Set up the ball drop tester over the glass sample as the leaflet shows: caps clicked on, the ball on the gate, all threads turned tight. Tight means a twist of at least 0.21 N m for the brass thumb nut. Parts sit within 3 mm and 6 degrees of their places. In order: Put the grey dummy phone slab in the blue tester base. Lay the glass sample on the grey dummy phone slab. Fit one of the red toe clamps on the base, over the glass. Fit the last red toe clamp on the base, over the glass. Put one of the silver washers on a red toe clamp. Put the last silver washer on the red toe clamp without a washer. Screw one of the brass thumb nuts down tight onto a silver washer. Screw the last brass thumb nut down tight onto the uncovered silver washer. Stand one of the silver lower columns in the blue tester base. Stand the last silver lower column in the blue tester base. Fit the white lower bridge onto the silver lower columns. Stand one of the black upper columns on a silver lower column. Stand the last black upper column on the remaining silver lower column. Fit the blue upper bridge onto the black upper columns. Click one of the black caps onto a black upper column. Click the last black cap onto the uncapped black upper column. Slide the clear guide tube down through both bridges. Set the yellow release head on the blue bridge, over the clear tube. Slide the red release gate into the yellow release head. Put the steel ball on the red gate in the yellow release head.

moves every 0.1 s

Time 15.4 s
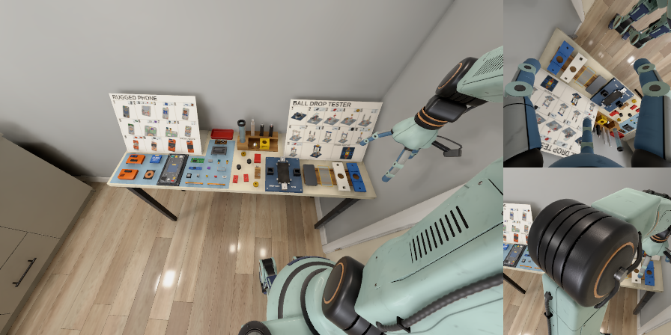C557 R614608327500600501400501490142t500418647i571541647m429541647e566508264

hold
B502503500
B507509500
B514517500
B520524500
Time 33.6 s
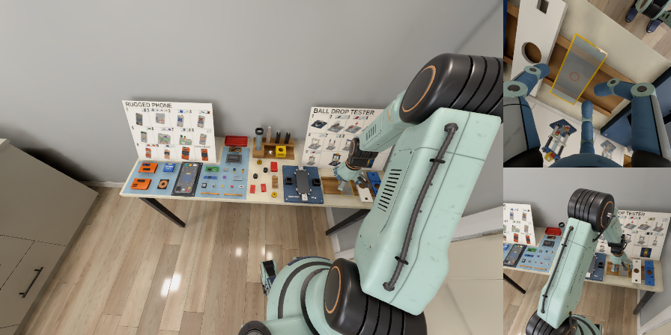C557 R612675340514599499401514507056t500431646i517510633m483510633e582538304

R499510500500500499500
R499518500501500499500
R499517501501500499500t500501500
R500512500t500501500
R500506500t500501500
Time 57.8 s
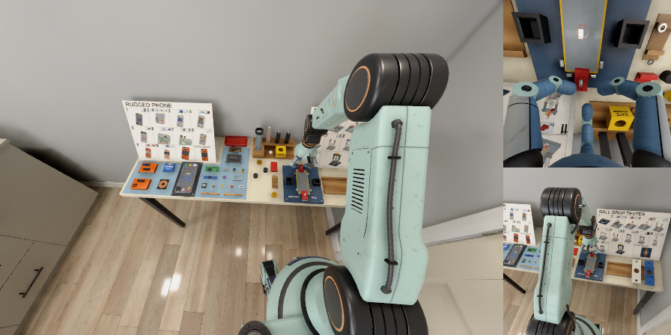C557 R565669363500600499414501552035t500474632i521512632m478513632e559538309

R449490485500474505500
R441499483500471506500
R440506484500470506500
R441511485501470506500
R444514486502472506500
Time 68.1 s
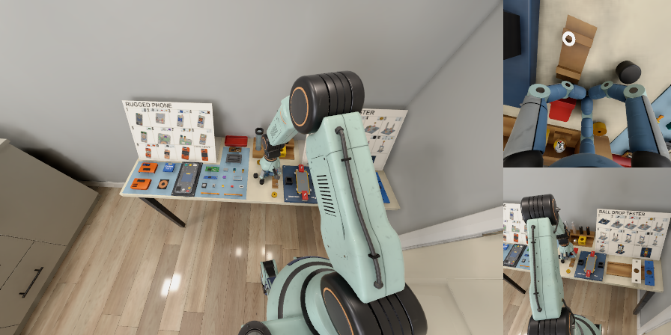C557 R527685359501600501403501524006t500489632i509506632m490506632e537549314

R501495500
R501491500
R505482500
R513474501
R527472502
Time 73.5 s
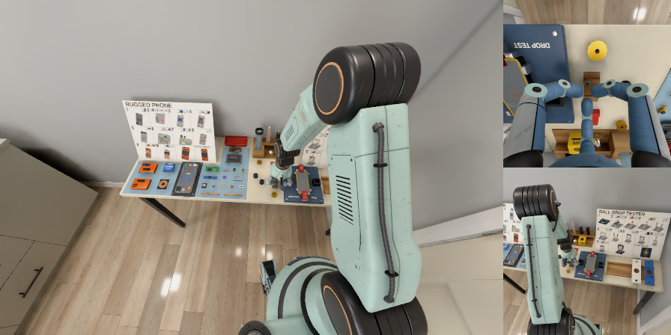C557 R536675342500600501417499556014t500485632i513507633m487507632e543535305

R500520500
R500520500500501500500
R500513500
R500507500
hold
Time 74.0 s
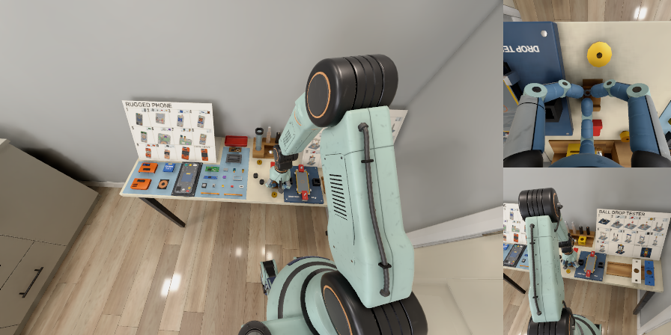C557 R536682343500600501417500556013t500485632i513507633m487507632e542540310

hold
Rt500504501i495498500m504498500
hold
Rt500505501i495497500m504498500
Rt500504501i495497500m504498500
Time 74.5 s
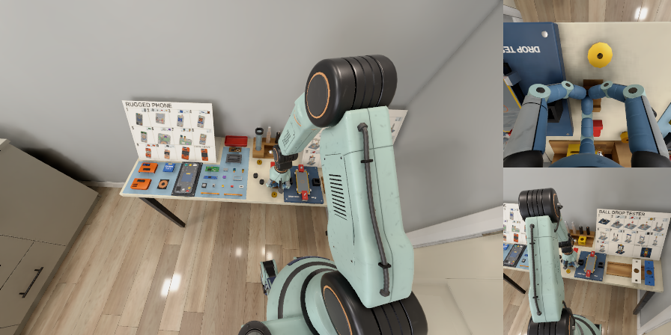C557 R536683343501600501417500556006t500489632i509506633m490506632e542540310

Rt500503501i499500500m500499500
Rt500503501i500501500m500500499
Rt500500501i498500499m502499499
Rt500500499i495498497m505497497
Rt500501499i494497496m506496496
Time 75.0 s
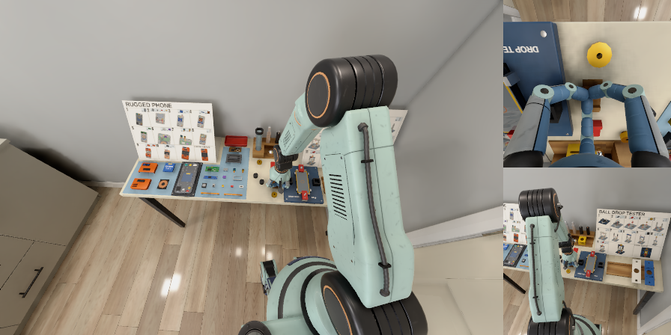C557 R536683343500600501417499556002t500493631i509505633m490505633e542540310

hold
Rt500501500
Rm505498497
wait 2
Rt500500501i496498498m504498497
Rt500496501i500500499m500500499
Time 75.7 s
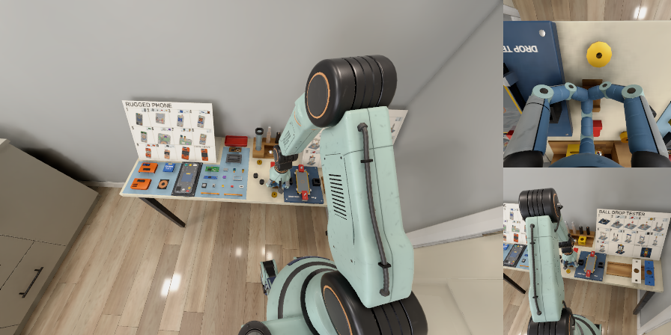C557 R536683343500600501417499556000t500494630i508504632m492504632e542540310

Rt500493502i504502501m496503500
Rt500492502i506503501m495503501
Rt500492503
Rt500492503i505503501
hold
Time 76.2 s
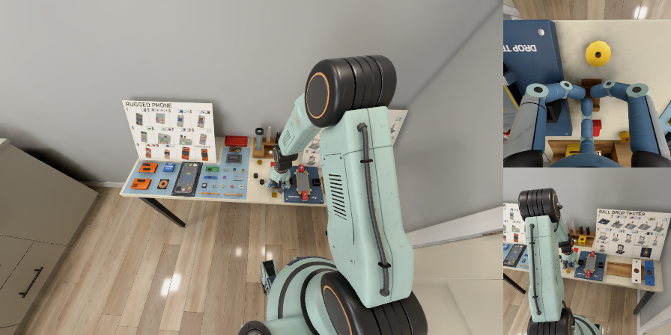C557 R536683343500600501417500556011t500488630i512507632m488507633e542540310

Rt500493504i503502502
Rt500493504
Rt500493504
Rt500493504i501501501
Rt500493504
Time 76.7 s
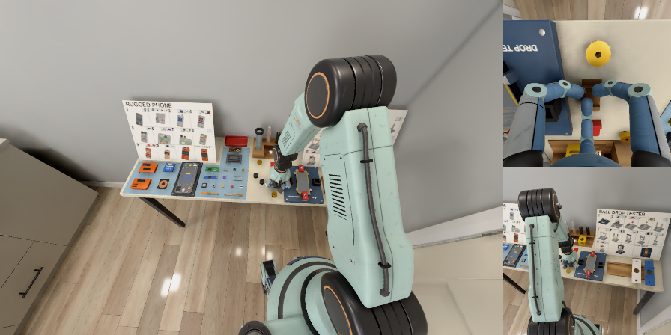C557 R536683343501600501417500556014t500486632i514508633m487507633e542540309

Rt500493504i500500501
R501502499
R501500499
R501497499t500495504i499500500
R501494499i499499499
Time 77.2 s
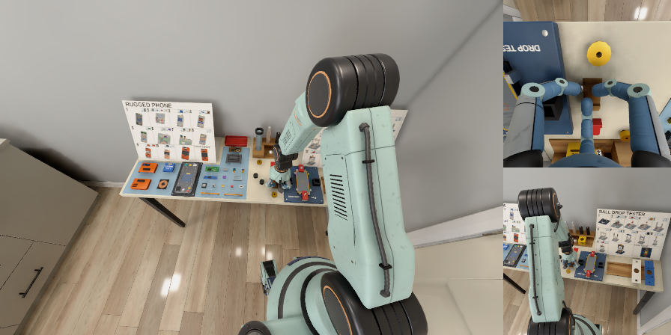C557 R536682343500600501417500556018t500480635i514508634m487507633e542539309

R500489499t500500501
R500482500t500504498
R500483500t500505497
Rt500504497
hold
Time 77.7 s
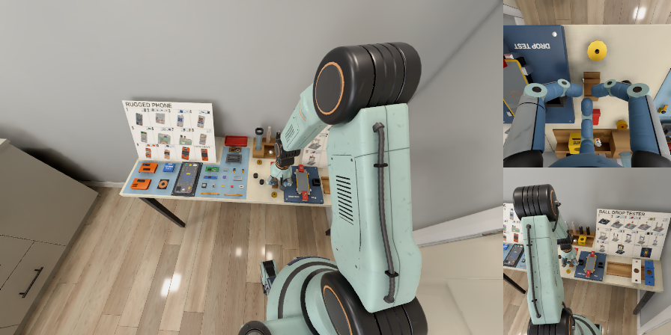C557 R536675342500600501417499556014t500484633i514508633m487507633e543535305

hold
R500500500
R496498503501500501500
R490495507502499503500
R481493512503499505500
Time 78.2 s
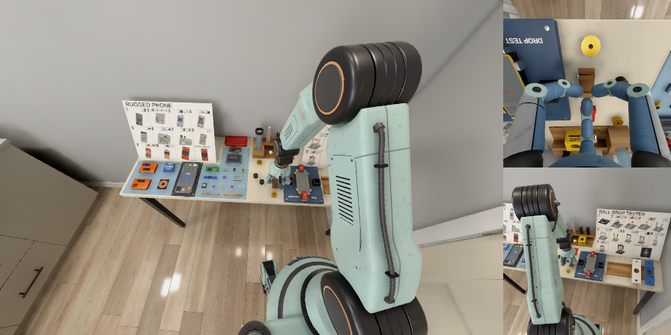C557 R533674344497600503417496556014t500485633i514508633m487507633e543534304

R473493515504500506500
R472495515504500506500
R478499512504500505500
R485501507502500504500
hold
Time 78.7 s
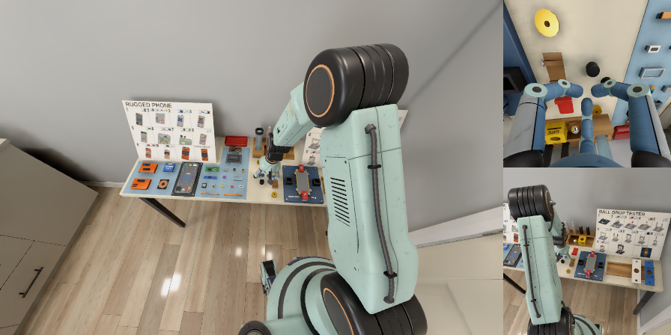C557 R521672351489599509418486555014t500485633i514508633m487507633e540535304

hold
R500500500
hold
Rt500477508
Rt500467513
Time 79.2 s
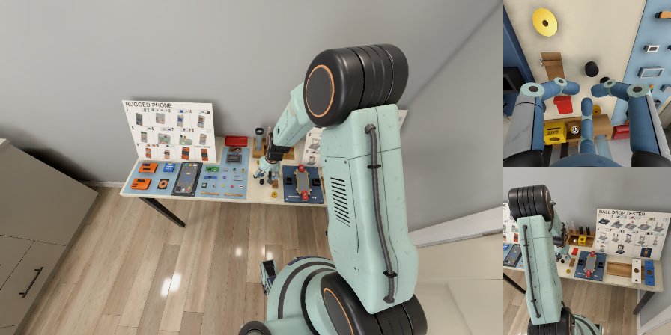C557 R521672351488599509418486555018t500479635i514508633m487507633e540535305

Rt500465510
Rt500472504
Rt500482501
hold
Rt500497500
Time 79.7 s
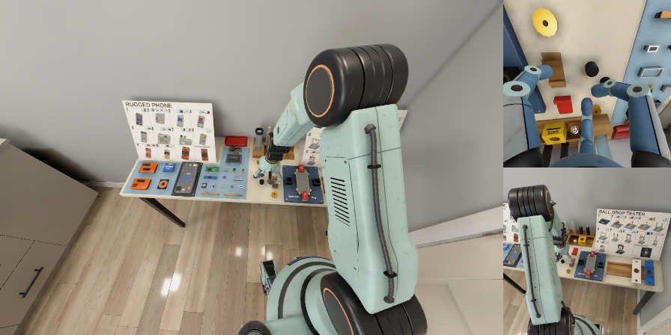C557 R521672351488599509418486555047t500435646i513508633m487507633e540535305

hold
Rt500501500
Rt500502500
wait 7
R503506499
R505512497t500500499
R505511498
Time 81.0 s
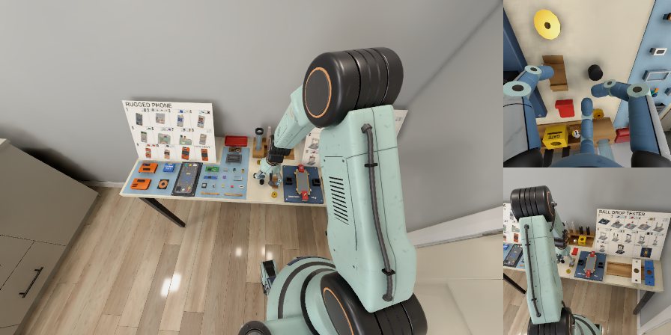C557 R522676350488599509418486555045t500438645i514508633m487507633e540536306

R503507499
R503503499t500501500
R504500500
R504499500
R504500500
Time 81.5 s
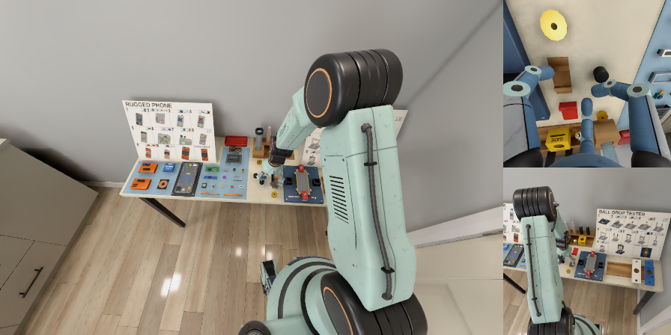C557 R524677350488599509418486555045t500438645i513508633m487507633e541537307

R505500500
R506499500500501500500
R507496502500507499500
R509494505499514499500
R511495508497523498500
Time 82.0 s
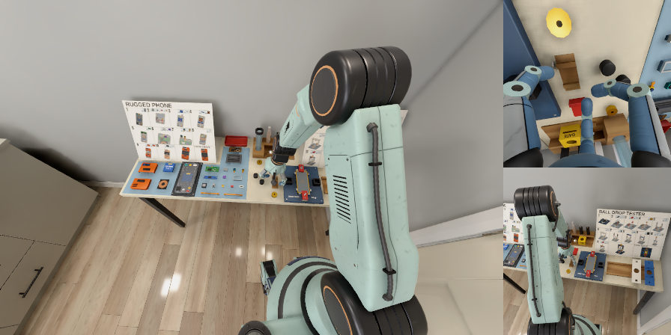C557 R528675351490599509424486564045t500438645i514508633m487507633e542536306

R513497510496530498500
R513498511497532498500
R512499509498529497500
R508499506499517498500
hold
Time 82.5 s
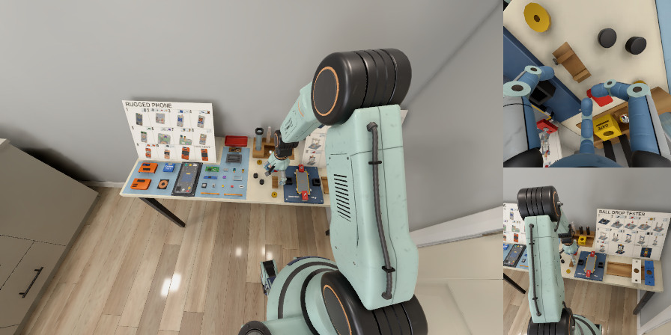C557 R535674356497600507464492593045t500438645i513508633m487507633e544537307

hold
R499500500501500500500
hold
R500500500
R499501500
R493504499499500500500
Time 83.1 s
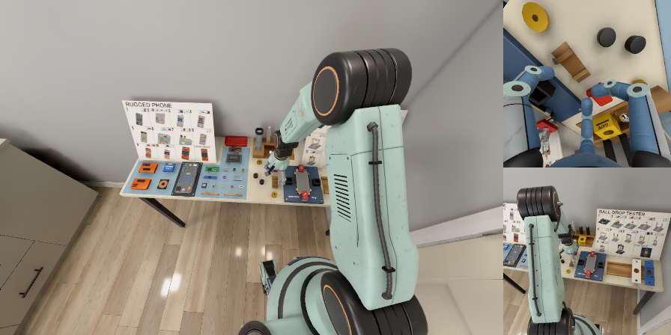C557 R534674356497600508464492593045t500438645i513508633m487507633e544537307

R487507498
R490509499
R495509500
R501507500
R504503500
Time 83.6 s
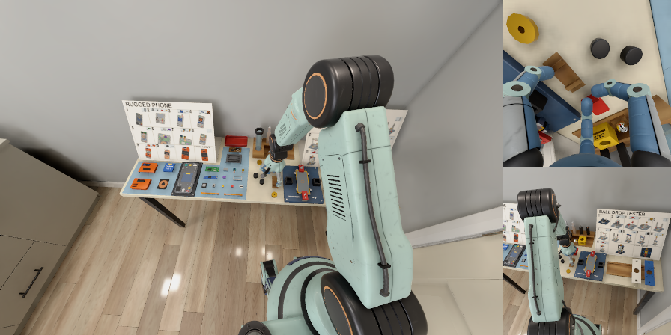C557 R531678355497600507464492593045t500439645i513508633m487507633e541540309

R505501499t500502499
R506502499t500497498
R506502500t500493497
R505502500t500491496
R504501500t500501499
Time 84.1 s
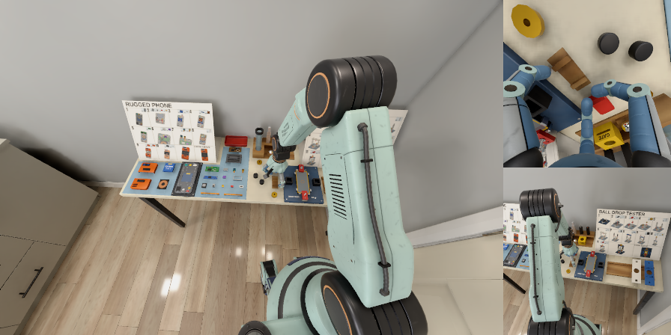C557 R533679355497600507464493593047t500435642i513508633m487507633e543541310

R503498500t500506502
R502491500t500507503
R501485501t500503503
R500489501t500500502
hold
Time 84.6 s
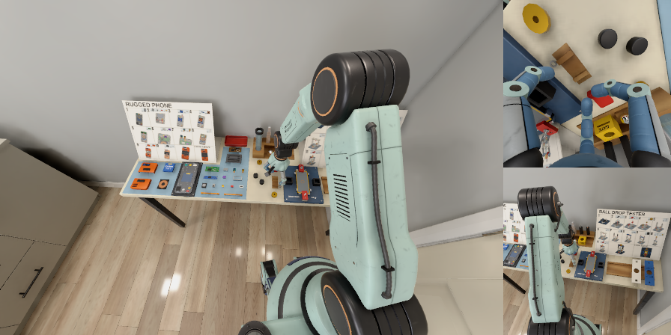C557 R534675355497600507464492593045t500439645i514508633m487507633e544538308

R500500500
hold
R500501500
R500507499
R500513499500501500500
R500514499
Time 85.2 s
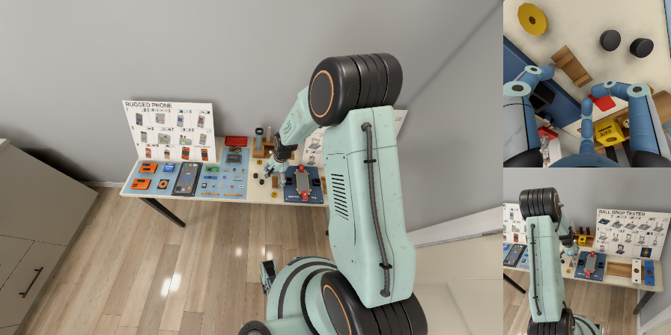C557 R534678355497600507465493593045t500438645i513508633m487507633e543539309

R500511499500500500500
R500506498500499500500
R499503495500498500500t500501499
R498503493500496500500t500498498
R498503492500495500500t500494497
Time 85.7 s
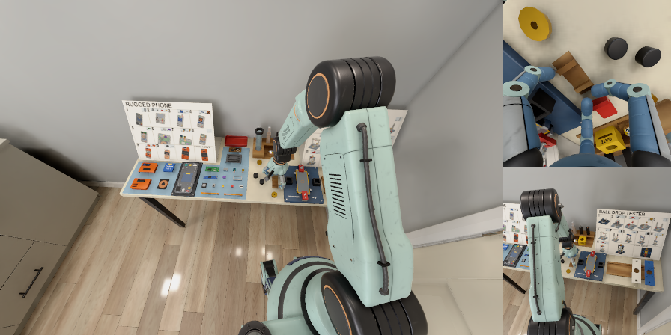C557 R534680353498600506460493592044t500439643i513508633m487507633e543541310

R498502491501495500500t500492496
R497501491501495501500t500493496
R495500493500493501500t500504499
R493499494500491500500t500507503
R491499495501490500500
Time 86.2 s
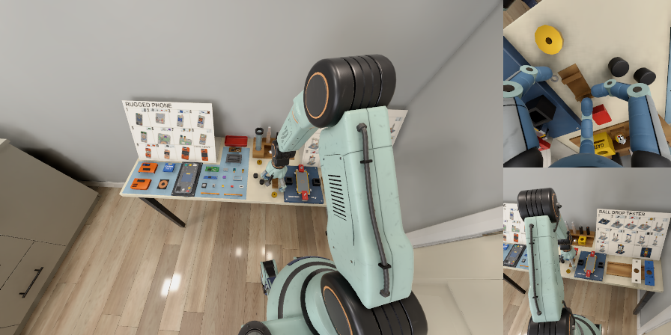C557 R531681349496600507448492585045t500438642i514508633m487507633e541540309

R491500495501490501500t500502504
R492500495500490501500
R492500495500489500500t500501501
R491501494501488500500t500504499
R490501494501488501500t500500498
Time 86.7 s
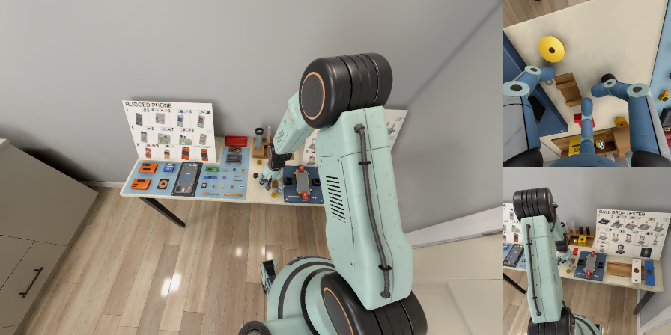C557 R526681346495600507432491572043t500441643i514508633m487507633e539539308

R491500495500488501500t500496498
R491500495500487501500t500499498
R491500495500487501500t500501501
R491500494500487501500
R490499494500487501500t500501502
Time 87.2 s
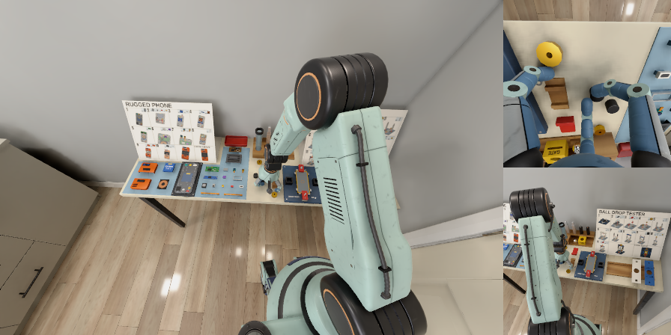C557 R521680343492600505416490553044t500439643i514508633m487507633e537539307

R490500495501487500500t500501501
R491500495501487500500
R491500495500487501500t500503499
R491500495500488501500t500500498
R491500495500489501500t500500499
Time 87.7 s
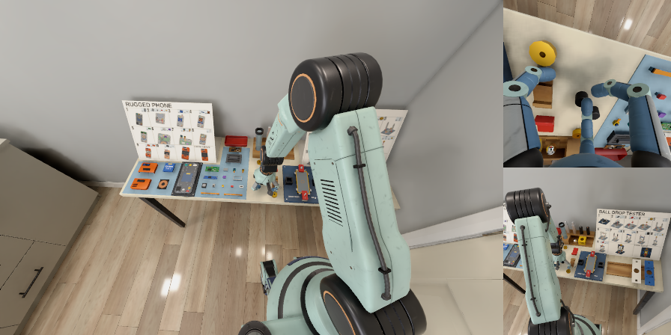C557 R516680340490599504406489534043t500441643i513508633m487507633e535538306

R492500495500489501500
R492499496500489501500t500500502
R493496497500491501500
R495493497500494501500t500499501
R498486498
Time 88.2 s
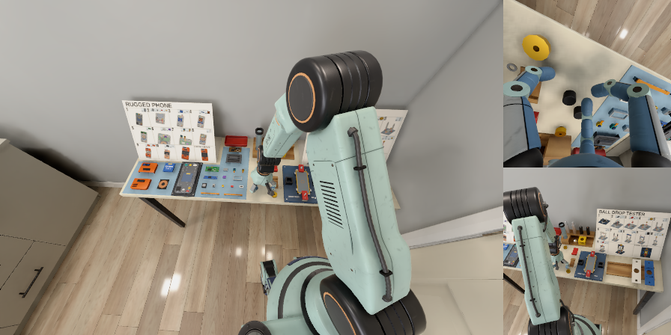C557 R512678338488599502402488516044t500440644i514508633m487507633e533537305

R500481500500499500500
R500487500
hold
R500500500
hold
Rt500497501
hold
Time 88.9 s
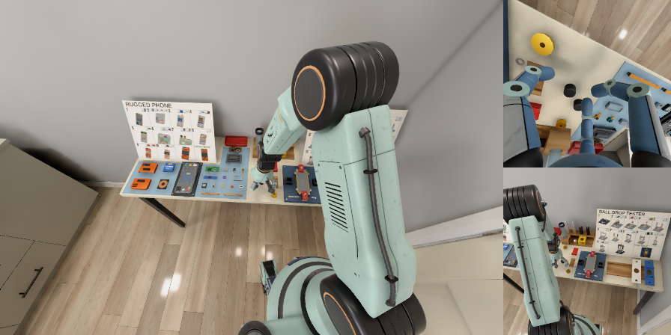C557 R512673338488599502402488516045t500438644i513508633m487507633e534533302

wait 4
Rt500499500
hold
hold
hold
R511497499500489500500
R522495497500479499500
R525499495501477499500
R522504494501479499500
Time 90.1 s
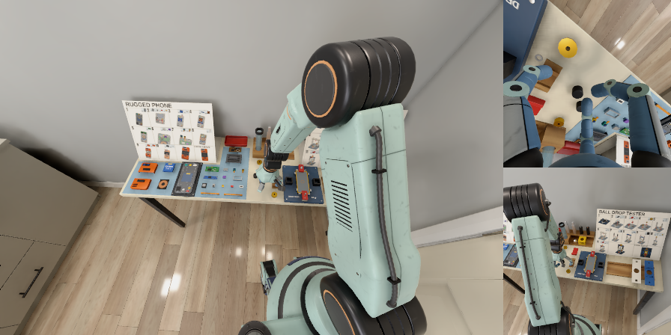C557 R518672337489599501401489496047t500436645i514508633m487507633e538532301

R513504496500487499500
hold
hold
hold
R504502494500488499500
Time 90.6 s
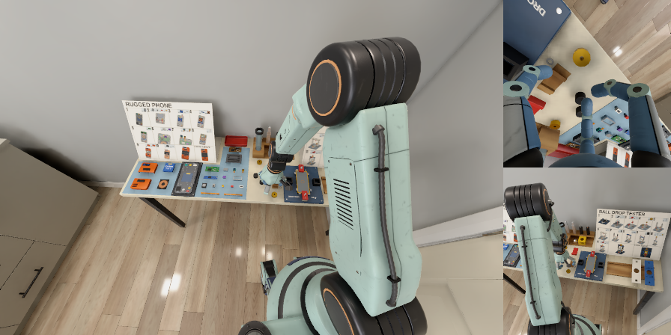C557 R523673336490599499403490480047t500436645i514508633m487507633e540532302

R508504488500475498500
R510504486500470499500
R511504486500469499500
R511505487500470499500
R509507488500473499500
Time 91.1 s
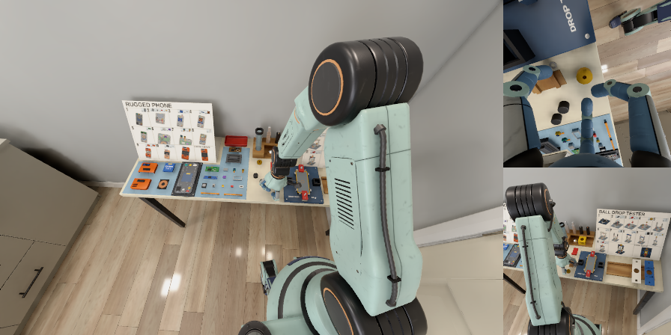C557 R528676328494600495426492433047t500436645i514508633m487507633e540532302

R505509492500483499500
R502511497
R501510499
R500507500
Rt500501500
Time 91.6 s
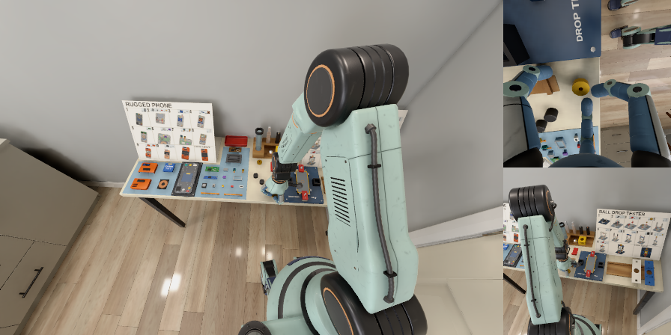C557 R530680327496600495437493423047t500436644i514508633m487507633e540535305

R500503500t500503499
R500503500499500501500t500501499
Rt500500499
Rt500502499
Rt500503499
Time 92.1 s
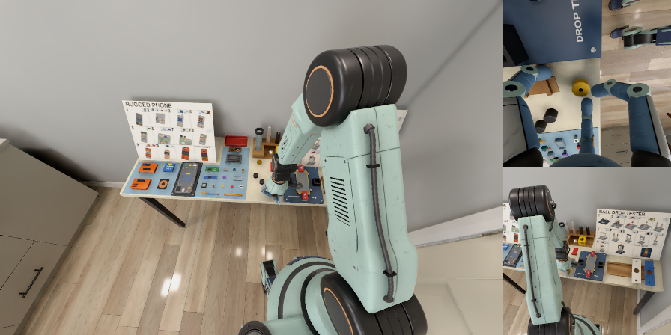C557 R530681327496600495437494422047t500436642i514508633m487507633e540535305

R499501497t500506500
R499500494t500508500
R497500493499503500500t500510500
R494500495499505500500t500508500
R492500498500507501500t500500502
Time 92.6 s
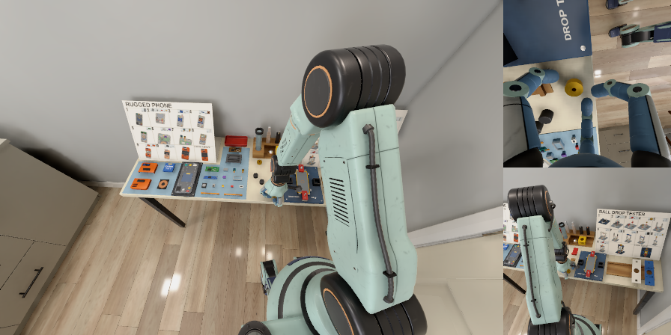C557 R529681324496600494434493425039t500447642i514508633m487507633e539535305

R492500501500509501500t500493502
R492500502500510500500t500491502
R491500502500510500500t500491501
R491501504500510500500t500491499
R491501506500510500500t500494497
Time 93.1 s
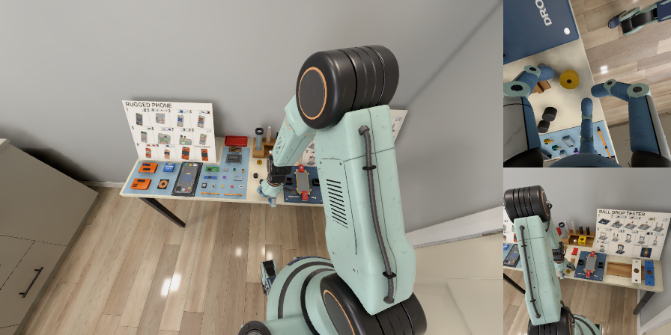C557 R525681325494600496423493437045t500439644i514508633m487507633e536535304

R491501506500510501500t500491496
R491500505500511501500t500500499
R492500505500511500500t500505502
R492500506500510500500t500506504
R491500506500510500500t500502503
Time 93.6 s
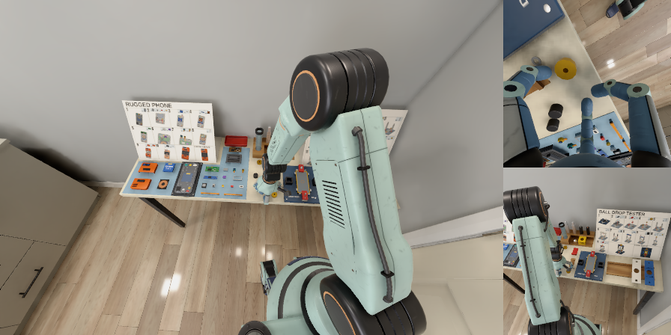C557 R519681328493600497411493455047t500436643i514508633m487507633e534536304

R491500505500511500500t500502502
R492501505500511501500t500505501
R492501506500510501500t500508500
R491501506500510501500t500506500
R491501506500510501500t500502499
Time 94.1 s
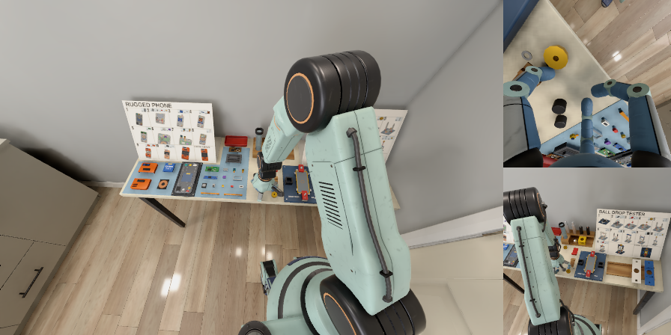C557 R515681331493600499404493474044t500440644i514508633m487507633e532537304

R492501506500510501500t500499498
R492500506500510500500t500497497
R494497505500507500500t500496497
R496492503500504501500t500499501
R497485501500502501500
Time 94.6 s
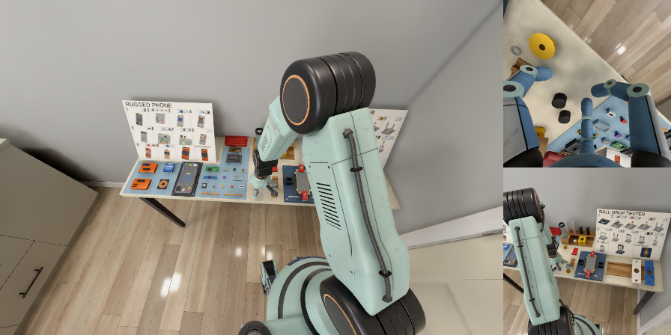C557 R512680334492600500401492488046t500437641i514508633m487507633e531537304

R498481500500501500500t500500503
R499487500t500499502
hold
Rt500499501
R500500500
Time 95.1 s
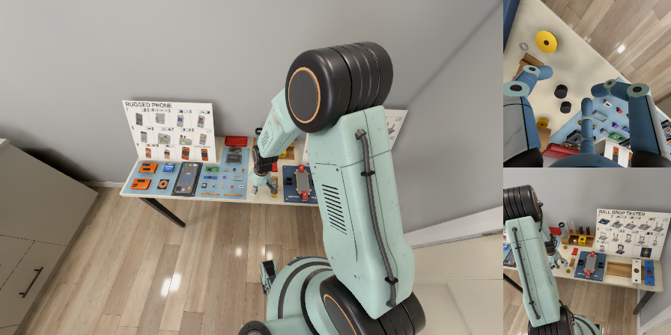C557 R511674334492600500401492490046t500436645i514508633m487507633e532533301

R501499500t500492502i511506500m489507500
R505499499500499500500t500498502
R510500498500497500500
R512500498500497500500t500501500m496502500
R512499498500497500500t500501500i501501500
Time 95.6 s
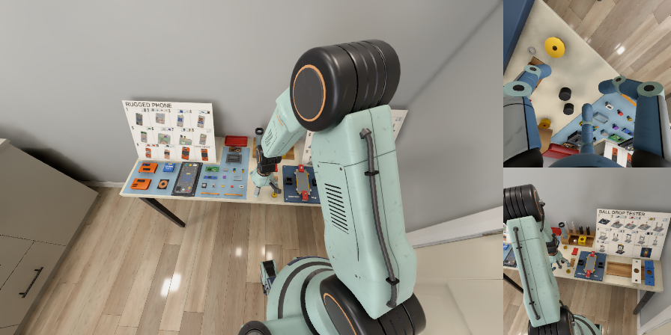C557 R514674333492600500401492487064t500433647i524513633m477514633e534532300

R512499498500497501500
R512500498499497501500t500504500
R512500498499497500500t500507500
R511499499500497500500t500509500
R507499499t500508500
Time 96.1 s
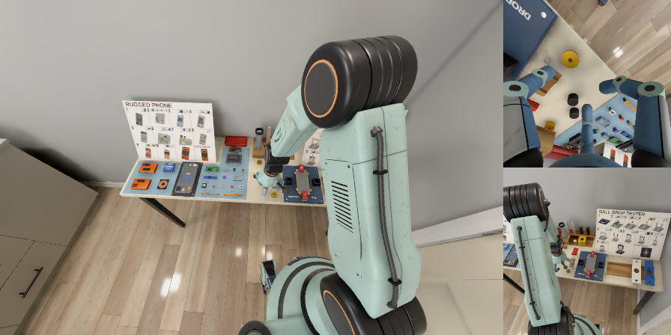C557 R521673332491600499402491481060t500441647i524514633m476514633e538531301

Rt500506500
hold
Rt500501500
Rt500499500
Rt500485500
hold
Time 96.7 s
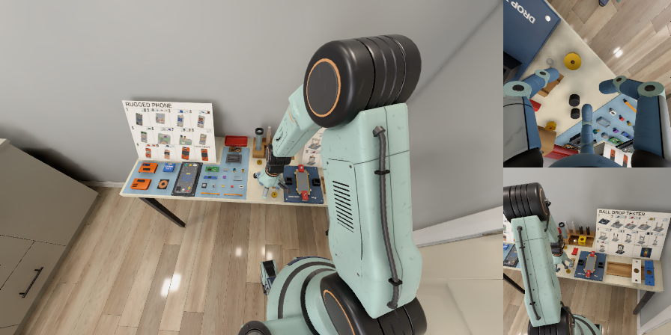C557 R521673332491600499402491481057t500445647i524514633m476514633e538531300

hold
hold
hold
hold
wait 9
R501507501
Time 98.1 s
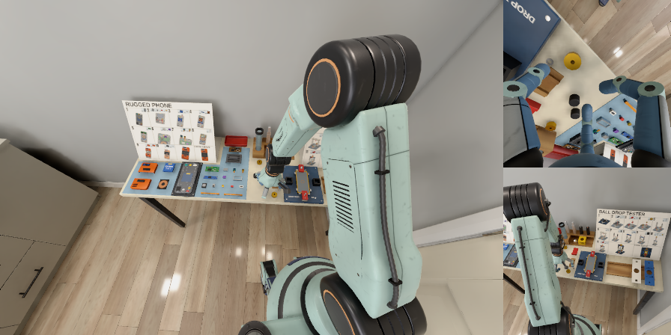C557 R521673332491600499402491481066t500431647i524514633m476514633e538531301

R501514501500500499500
R500515500
R500512500
R500509500
R498505500
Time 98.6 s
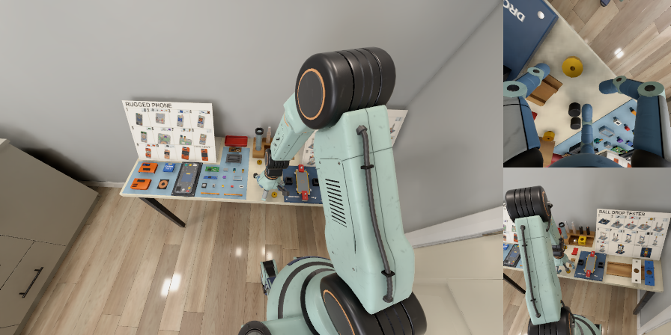C557 R522680333492600499402492481067t500431647i524514633m476514633e537536305

R495503499
R493502499
R492502499
R491502500t500504501
R490501500
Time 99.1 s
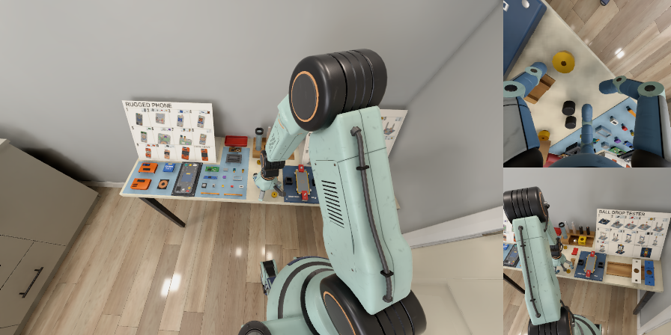C557 R518680332493600499402493481069t500427646i524514633m476514633e534537305

R489501501t500506502
R489501501t500506503
R490501501t500505503
R490502501
R489502501t500505501
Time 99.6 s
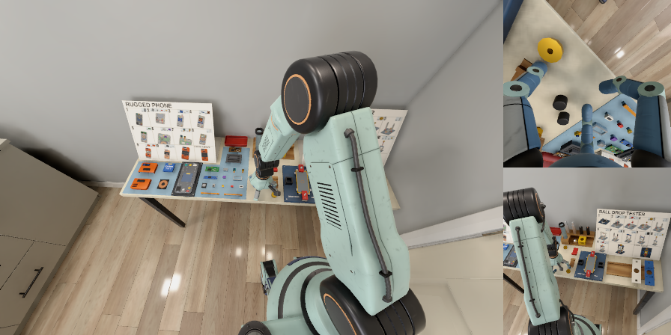C557 R513680333494600499402494481069t500427648i524514633m476514633e531537304

R491499501t500506500
R493494500t500506499
R496486500t500502498
R498481500
R499487500t500499500
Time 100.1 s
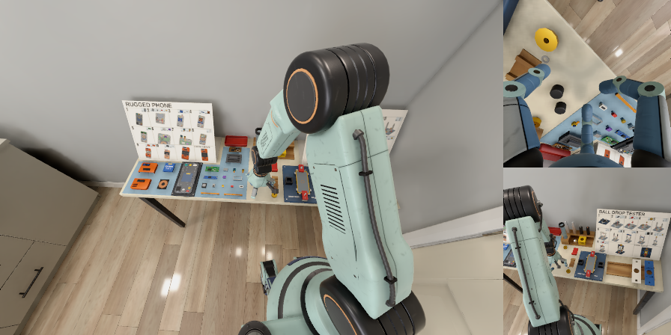C557 R510674333492600499402492481066t500432646i524514633m476514633e531534301

Rt500499501
hold
Rt500499500
Rt500510500
Rt500530502
Rt500531501
